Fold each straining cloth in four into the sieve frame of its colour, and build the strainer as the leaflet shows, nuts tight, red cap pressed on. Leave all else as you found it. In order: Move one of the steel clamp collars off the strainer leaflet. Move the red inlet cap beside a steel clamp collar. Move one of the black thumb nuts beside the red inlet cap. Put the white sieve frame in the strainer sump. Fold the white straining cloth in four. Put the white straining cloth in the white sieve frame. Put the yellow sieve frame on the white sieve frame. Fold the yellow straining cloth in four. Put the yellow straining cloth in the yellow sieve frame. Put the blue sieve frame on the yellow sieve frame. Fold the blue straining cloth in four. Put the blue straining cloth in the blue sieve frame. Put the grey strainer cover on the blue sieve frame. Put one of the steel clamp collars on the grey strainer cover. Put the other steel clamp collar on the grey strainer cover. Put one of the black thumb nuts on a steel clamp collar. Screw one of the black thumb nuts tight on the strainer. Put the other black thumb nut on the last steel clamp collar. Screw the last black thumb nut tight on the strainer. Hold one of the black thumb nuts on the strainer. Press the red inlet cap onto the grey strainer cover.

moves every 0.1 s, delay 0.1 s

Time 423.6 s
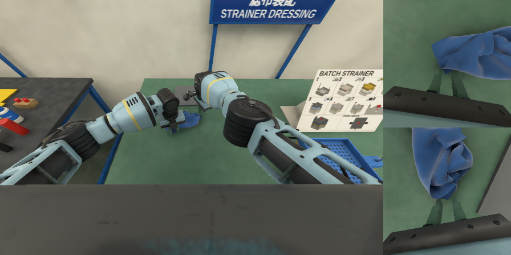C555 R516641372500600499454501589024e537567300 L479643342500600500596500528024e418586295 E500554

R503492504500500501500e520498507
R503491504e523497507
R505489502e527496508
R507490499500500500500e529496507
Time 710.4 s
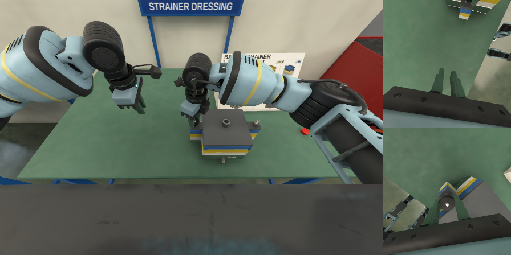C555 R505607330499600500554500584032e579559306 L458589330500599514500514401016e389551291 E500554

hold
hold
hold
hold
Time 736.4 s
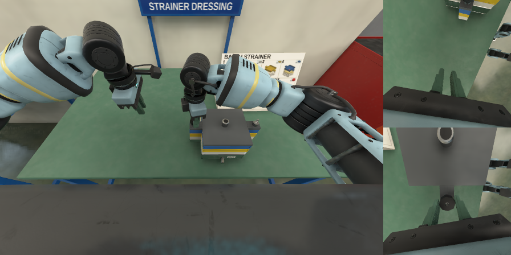C555 R505607330501600501522501402035e577563305 L458589330500599515500515401016e389551291 E500554

hold
hold
R501499499500500500519
hold
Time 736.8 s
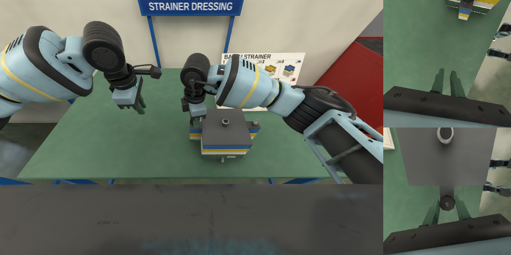C555 R505607330501600501522501402040e577563305 L458589330500599514500514401016e389551291 E500554

hold
hold
hold
hold
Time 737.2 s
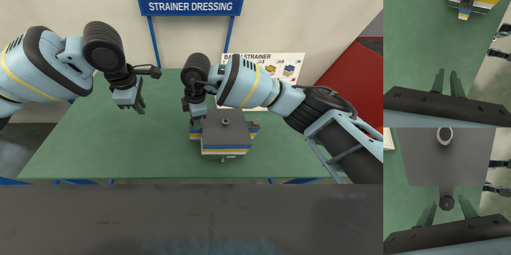C555 R505607330501600501522501402054e577563305 L458589330500599514500514401016e389551291 E500554

hold
R500495500500501500500 L498500500
R500490499 L495500499
R500483499 L492500499
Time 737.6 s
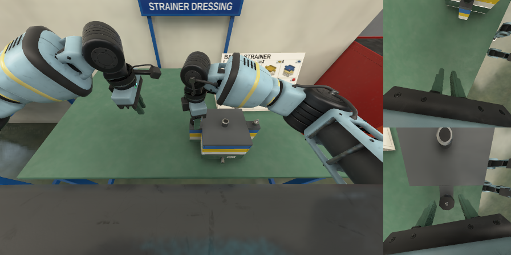C555 R505605330501600501521501402054e577562306 L457589329500599515500515401016e388551291 E500554

R500479499500499500500e500483503 L490500499
R501479500500496500500e501476503 L487500499
R502482500499493499500e501481502 L486500498
R502487501499490500500e501488501 L485500498
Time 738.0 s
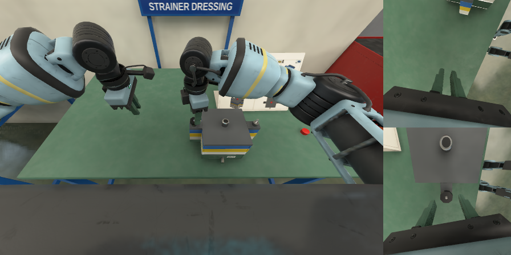C555 R506596330501600501526500404054e577554307 L452589329500599515500515401016e384551287 E500554

R502493501500486500500e503489501 L485501498
R503495501500484500500e505485500 L485499499
R503496500500484500500e504489500 L486500499
R503495501500485500500 L486500499
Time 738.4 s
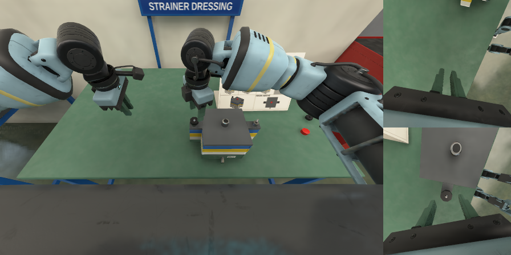C555 R507593330501600501547500412054e579549307 L446589328501599515500515401016e380551283 E500554

R503497501500484500500 L485501498
R503495501500484500500 L485499499
R503495500500484500500 L485500499
R503496500500484500500 L485500498
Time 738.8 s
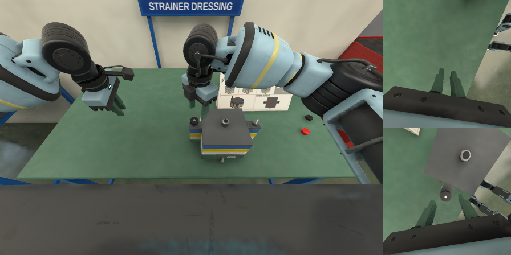C555 R508591330501600501567500426054e580548306 L439589328501599514500514401016e376551279 E500554

R503496501500485500500 L485500498
R503496501499485500500 L485500499
R503496500499484500500 L486500499
R503496500500484500500 L485500499
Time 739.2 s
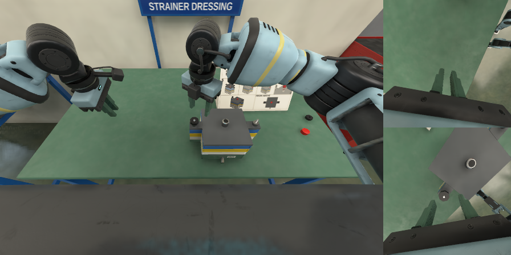C555 R509589330500600500583500444054e581547306 L433589327501599514500514401016e372551274 E500554

R503496501500485500500 L486500498
R503496501500487500500 L487500498
R502497501500489500500 L490500499
R502498500500492500500 L493500500
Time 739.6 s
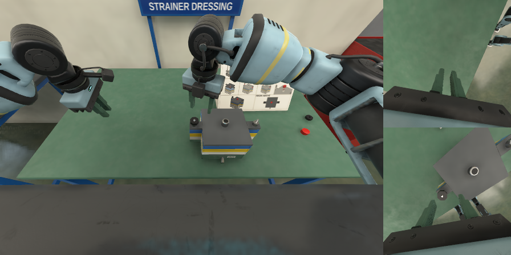C555 R511588331500600500592500462054e582546306 L427589326501599514500514401016e369551270 E500554

R501499500500495500500 L496500500
L498500500
hold
hold
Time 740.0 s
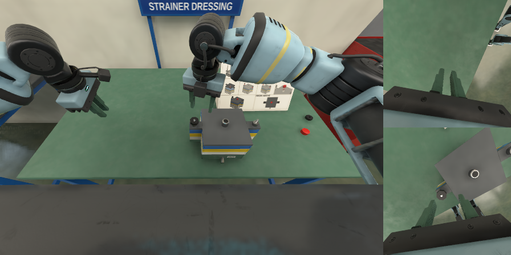C555 R511588331500600500594500466054e582546306 L426589326501599514500514401016e368551269 E500554

hold
hold
hold
hold
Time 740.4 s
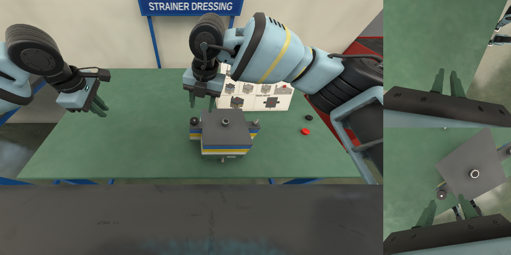C555 R511588331500600500594500466054e582546306 L426589326501599514500514401016e368551269 E500554

hold
hold
hold
hold
